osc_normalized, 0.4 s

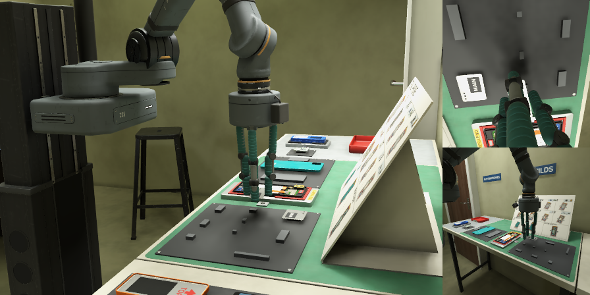R 513 -110 54, 1 0 -100, -79 -62 -1, 34. Base. Camera 781 -1026 358, -34 91 -22, 94 34 -3

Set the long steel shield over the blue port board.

[-0.292, 0.474, 0.001, -0.003, -0.005, -0.152, 0.49, 0.000, 0.000, 0.000]
